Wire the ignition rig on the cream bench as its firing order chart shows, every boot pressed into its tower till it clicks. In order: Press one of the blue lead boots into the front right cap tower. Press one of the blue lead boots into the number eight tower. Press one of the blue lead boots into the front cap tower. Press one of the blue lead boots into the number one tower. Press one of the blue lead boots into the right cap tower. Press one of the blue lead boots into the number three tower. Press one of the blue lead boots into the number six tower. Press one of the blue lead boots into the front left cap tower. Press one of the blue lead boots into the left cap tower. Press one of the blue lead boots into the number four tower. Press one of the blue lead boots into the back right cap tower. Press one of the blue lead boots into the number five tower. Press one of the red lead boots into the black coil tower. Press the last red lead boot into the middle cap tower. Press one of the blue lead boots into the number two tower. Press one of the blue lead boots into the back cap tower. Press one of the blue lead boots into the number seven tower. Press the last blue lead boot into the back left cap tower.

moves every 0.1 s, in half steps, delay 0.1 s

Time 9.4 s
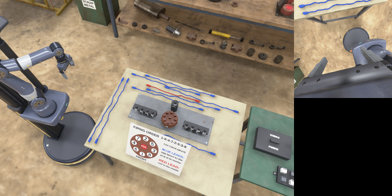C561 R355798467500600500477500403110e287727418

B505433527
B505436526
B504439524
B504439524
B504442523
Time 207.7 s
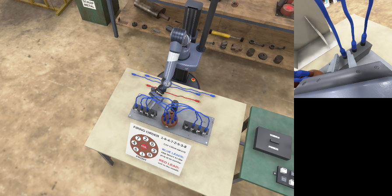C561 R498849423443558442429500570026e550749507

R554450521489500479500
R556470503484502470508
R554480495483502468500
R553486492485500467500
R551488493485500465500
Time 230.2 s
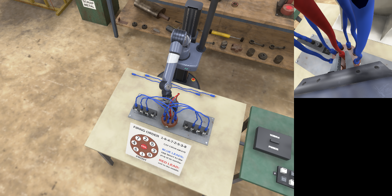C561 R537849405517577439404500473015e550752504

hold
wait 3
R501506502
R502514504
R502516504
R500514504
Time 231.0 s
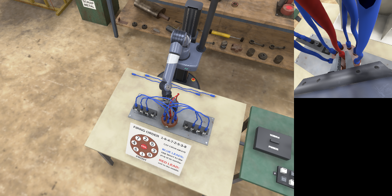C561 R537851405517577439404500473015e549753503

R499512503
R499510503
hold
hold
R499502503
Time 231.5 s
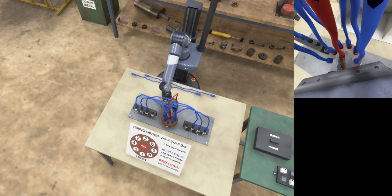C561 R537853405517577438404500473015e549754502

hold
R501504502
R501512502
R501522502
R499526503
R499528503
R501528502
hold
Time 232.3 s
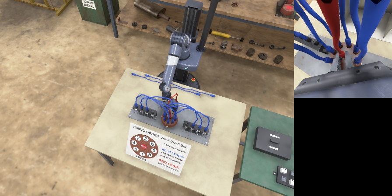C561 R537856405517576437404500473015e548755501

R501514502
R501504502
R501498502
R501496502
hold
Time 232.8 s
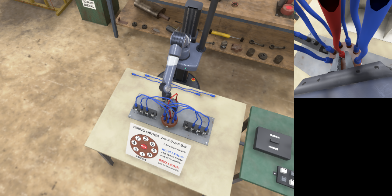C561 R537856405517577438404500473015e549755501

hold
R499498503500500500511
hold
R498490513
R493478524
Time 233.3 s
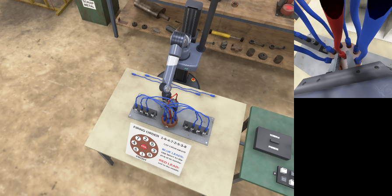C561 R537856405517577439404500473026e549755501

R489464538
R486452546500502500508
R485444560504506500500
R485444572510512501500
R488462575515520503500
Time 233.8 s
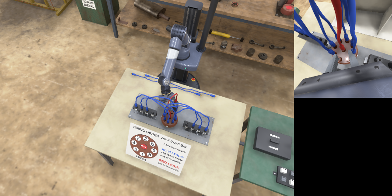C561 R534844417515578440403500477034e551743515

R491484571518528504500
R494498569520530503500
R498502567522530502500
R507504560523530501500
R516506555524530498500
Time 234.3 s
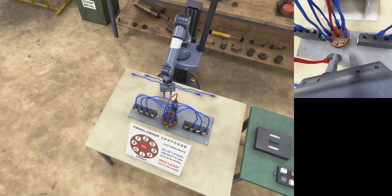C561 R533841434501587451400500499034e556737524

R522508549523530497500
R530510547523530497500
R541510542523530497500
R550510537522530495500
R557512533521528493500
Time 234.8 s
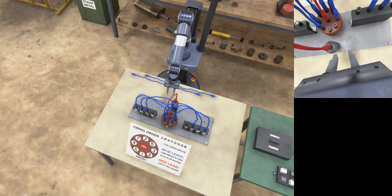C561 R540844447492596471404500527034e561735527

R557514530522528490500
R560516527521530489500
R561516524521530489500
R561516524521528489500
R561516524518528488500
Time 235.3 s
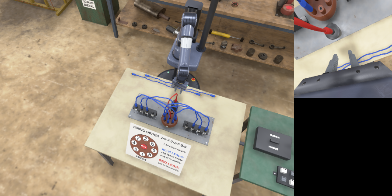C561 R558848455496600495416500555034e567736522

R560516522517530486500
R557516521516530484500
R559518520516528482500
R559518520516528482500
R558516519514530483500
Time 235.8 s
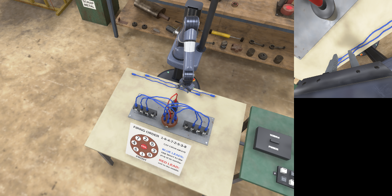C561 R573853460509599509432500573034e569739518

R555516518513530482500
R555516518512530480500
R556516515510530481500
R555514513510530481500
R553512514509530479500
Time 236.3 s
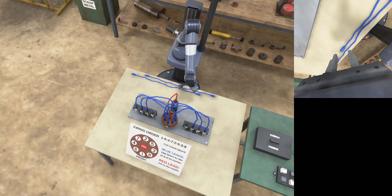C561 R590858464531594515458500591034e571742513

R552510513506530478500
R550508512505530479500
R549506510505530479500
R548504508503530480500
R547502506501532481500
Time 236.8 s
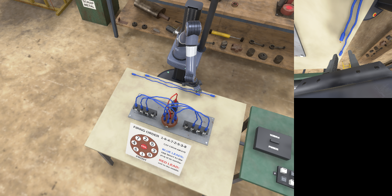C561 R603860466550586510482500598034e572743512

R544500506500532479500
R543498504500530479500
R542498502498532480500
R540500503497532481500
R540504503497530481500
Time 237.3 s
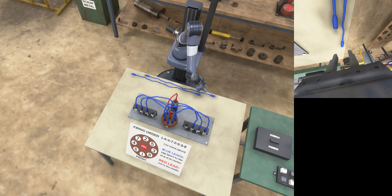C561 R616861467565575493511500599034e574743512

R539520501497530481500
R535536502496528484500
R519546501497518490500
R505542502497508495500
R501524502
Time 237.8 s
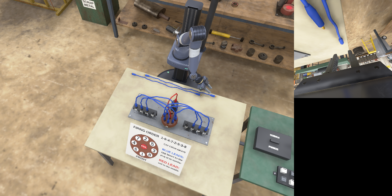C561 R625868467571565474535500594034e580748505

hold
hold
R498498501
hold
hold
R500500500
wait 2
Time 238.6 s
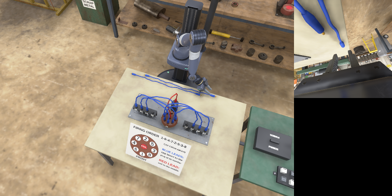C561 R625871467572564472536500593034e580751501

R498498501
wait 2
R522516495500502500500
R544534490
R546542489
R529536491
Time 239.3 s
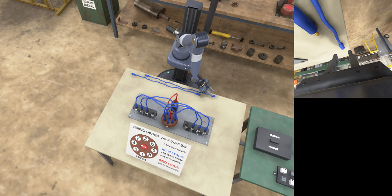C561 R632876465571564472537500593034e585755499

R516530496
R509524500
R503516501
R500508500
hold
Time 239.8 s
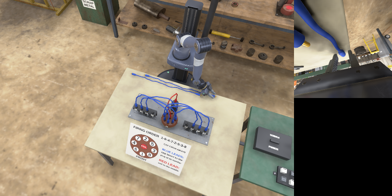C561 R635883464571564472537500593034e590762494

hold
R498498501500500500466
hold
hold
hold
hold
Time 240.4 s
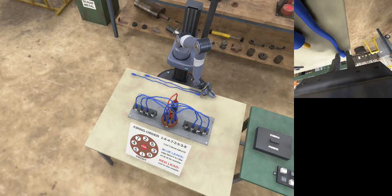C561 R636883464571564472537500593016e590763493

hold
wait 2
R496480500499498503500
R494460497500494504500
R485452490502484508500
R478458480504474512500
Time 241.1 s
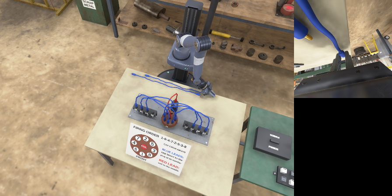C561 R635879463571565473535500594015e589759496

R467470472504468516500
R460482469504468520500
R450482463503470523500
R443480458502472524500
R431478453501474527500
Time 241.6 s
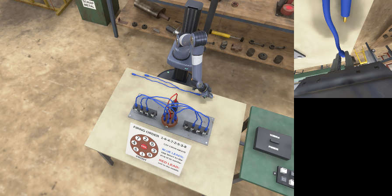C561 R626872455564577494509500600015e581753500

R424476448500474530500
R419474444498476530500
R418472442496478530500
R418470442494478531500
R421470443492478532500
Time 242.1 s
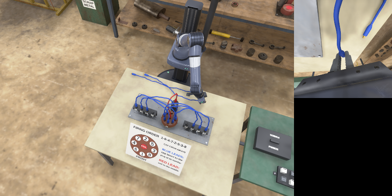C561 R605865441541591506487500599015e576754498

R427472444492478532500
R431472449491476530500
R435470451490476528500
R440468453488478529500
R447468453488478529500
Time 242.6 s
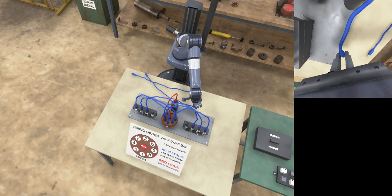C561 R585857426513599505466500594015e574756496

R453470455486476528500
R459472458485478526500
R465472457483480527500
R473474458483480527500
R479478457481480528500
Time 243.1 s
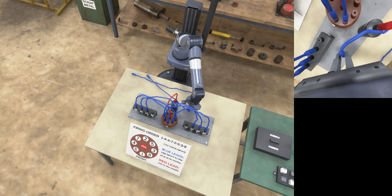C561 R573850413488599492449500586015e575757495

R486482458479482528500
R491482459479484528500
R499484460479486528500
R500488459478486526500
R498496458477486524500
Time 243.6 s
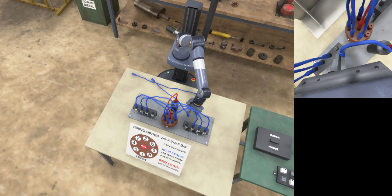C561 R570845401466589471436500577015e580758495

R493504458478488523500
R492514468485492515500
R492518481492494507500
R492512493
hold
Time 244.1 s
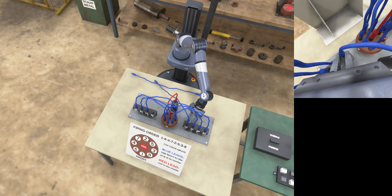C561 R568847391455577455429500570015e582762492

hold
hold
hold
hold
R498496505
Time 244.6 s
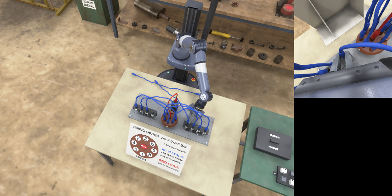C561 R568848391455577454429500570015e582763491

hold
hold
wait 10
R499506503
R502514504
R502516504
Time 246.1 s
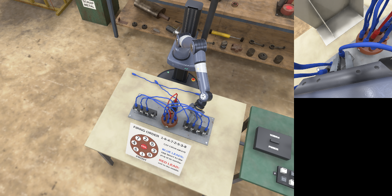C561 R568848391455577454429500570015e582763491

R500512504
R497510504
R497510504
hold
hold
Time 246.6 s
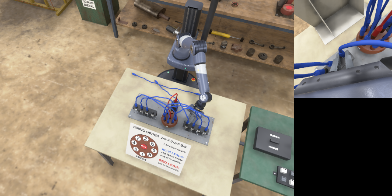C561 R568852392455577454429500570015e583764490

R499502503
hold
R499504503
R499512503
R499522503
R499526503
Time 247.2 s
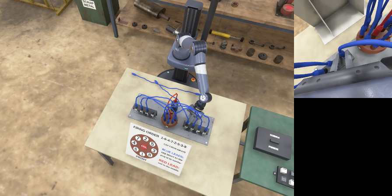C561 R568854392455577454429500570015e583765490

R499528503
R499526503
R499520503504500498500
R499512503
R499504503
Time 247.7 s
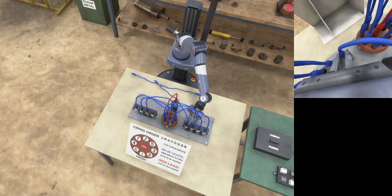C561 R568855392454576453429500570015e583766489

R499498503
R499496503
hold
R499494503
hold
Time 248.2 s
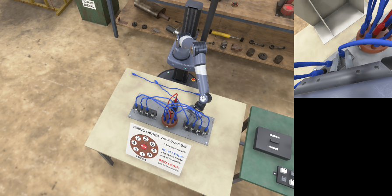C561 R568855392455577455429500570015e583766489

hold
R499496503500500500512
hold
R507488510
R515480519
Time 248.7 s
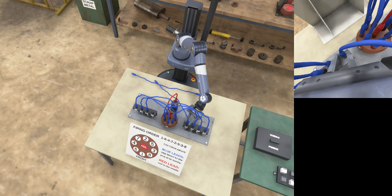C561 R569854392455577455429500570027e583765490

R525464530
R528452539500500500507
R527444554504494495500
R519446569509486491500
R502466579514480488500
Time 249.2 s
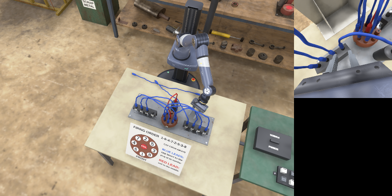C561 R576842404460580455425500566034e584752502

R487490580517476486500
R477504579522472486500
R474506578522472486500
R472508579523472488500
R469508578524472489500
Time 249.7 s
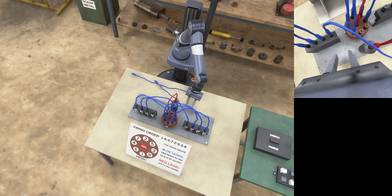C561 R571842425481591463411500546034e575740516

R467510577524472489500
R465510578525472491500
R462510577524472494500
R460512574524470494500
R458514570527470495500
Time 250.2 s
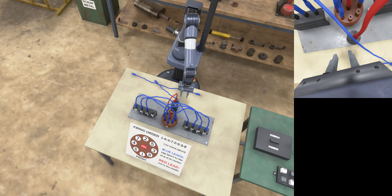C561 R563845444495598479403500523034e570736522

R457514564528472496500
R455516561527474499500
R455518559527474499500
R454518554528474501500
R452518554526472502500
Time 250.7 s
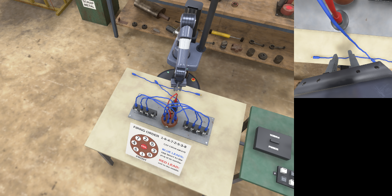C561 R552849460500600503400500497034e564736523

R454516550525472505500
R456512549526474506500
R459510545526474506500
R459506543524472507500
R463504541525472509500
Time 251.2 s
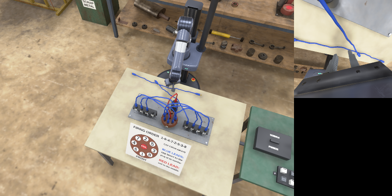C561 R540853473493596526404500472034e560739519

R465502540525472512500
R465500537523472513500
R467504536522472511500
R468520533520472512500
R471536530518476513500
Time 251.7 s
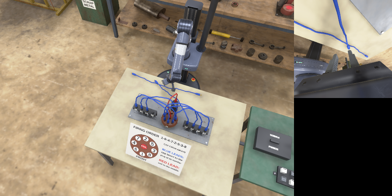C561 R531855483475587542415500448034e559741515

R481544519512484509500
R492542511505492504500
R498528505
R501508502500500500500
R500500500
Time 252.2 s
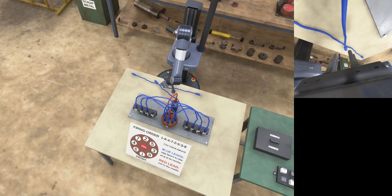C561 R527864486465582545421500439034e558747507

hold
R496502505500500500490
R481514524500504500500
R463530545500508500500
R451540556501508502500
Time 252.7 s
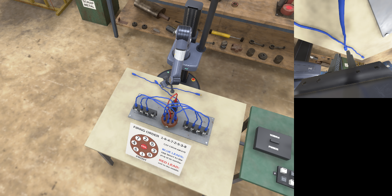C561 R525866489466582546419500441024e557747507

R449542557501508502500
R453544553500508500500
R462542543500506500500
R477536529
R492528514
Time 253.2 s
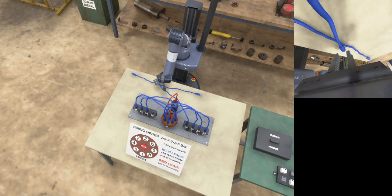C561 R513878503469582549416500446024e545752505

R498520505
R500514500
hold
hold
hold
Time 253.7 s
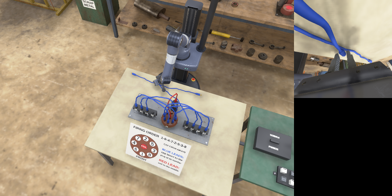C561 R512882503469581549416500446024e543756502

hold
hold
R501500502
hold
R500500500
R500500500
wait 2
R499502503
R499506503500500500476
hold
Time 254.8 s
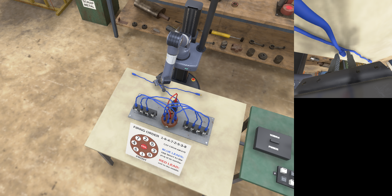C561 R512883503469581549416500446024e543756502

hold
hold
hold
hold
R504484503499500498500
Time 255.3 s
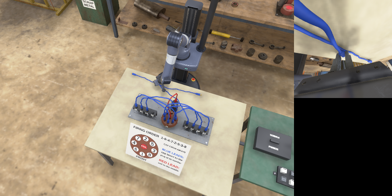C561 R512883503468581549416500446015e543756502

R509464500496498497500
R522452486489494492500
R539450472481488485500
R551458461476484481500
R554468457475484479500
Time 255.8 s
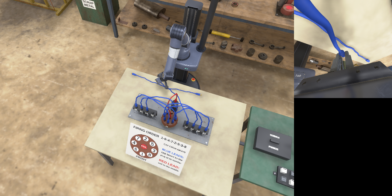C561 R519873499472588538419500441015e548747510

R549472455475484479500
R540468456475484479500
R531460456476484477500
R524456455477484474500
R516452455477484474500
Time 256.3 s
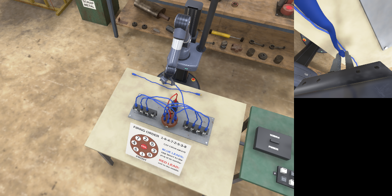C561 R530864487486598514430500429015e555738522

R509450454478486476500
R503446455478486476500
R500446454479486473500
R500446450479486470500
R502450444479488470500
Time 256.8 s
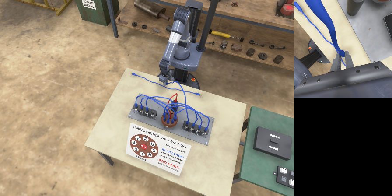C561 R531848472513599491441500419015e554734533

R504458436480492472500
R506468426479496470500
R511486412479502470500
R516502403480506472500
R520518398483512477500
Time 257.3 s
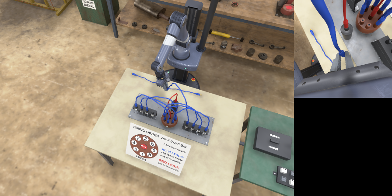C561 R533842454536590475443500418015e548737527

R521526400485516481500
R523526399486518483500
R522520402486518483500
R518506408488514486500
R516496421490512490500
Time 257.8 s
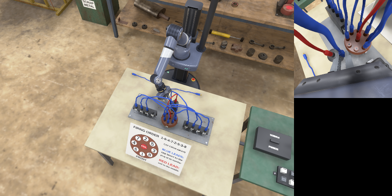C561 R538847426546578459433501426015e543749511

R514504447
R512516475497504499500
R508512493
hold
hold
